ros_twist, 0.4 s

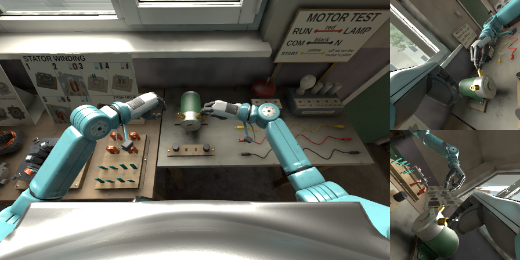R 481 -39 914, 40 61 -69, 2 74 67, 0, tips 15 37 123, 16 56 125, 7 44 63. L 445 118 968, 35 -28 -90, -66 61 -44, 5, tips 15 -33 124, 15 -61 126, 6 -43 74. Base. Head 0 60. Camera 112 0 1417, 50 0 -87, 0 -100 0

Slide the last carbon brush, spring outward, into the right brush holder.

right_twist: {linear: {x: 0.000, y: 0.004, z: -0.006}, angular: {x: 0.00, y: 0.00, z: 0.00}}
right_gripper: {position: 0.000}
right_thumb: {thumb_x: 0.002, thumb_y: 0.004, thumb_z: -0.001}
right_index: {index_x: 0.000, index_y: 0.000, index_z: 0.000}
right_middle: {middle_x: 0.000, middle_y: 0.003, middle_z: -0.004}
left_twist: {linear: {x: 0.000, y: 0.000, z: 0.000}, angular: {x: 0.00, y: 0.00, z: 0.00}}
left_gripper: {position: 0.005}
left_thumb: {thumb_x: 0.000, thumb_y: 0.000, thumb_z: 0.000}
left_index: {index_x: 0.000, index_y: 0.000, index_z: 0.000}
left_middle: {middle_x: 0.000, middle_y: 0.000, middle_z: 0.000}
cmd_vel: {linear: {x: 0.000, y: 0.000}, angular: {z: 0.000}}
head: {pan: 0.00, tilt: 0.00}
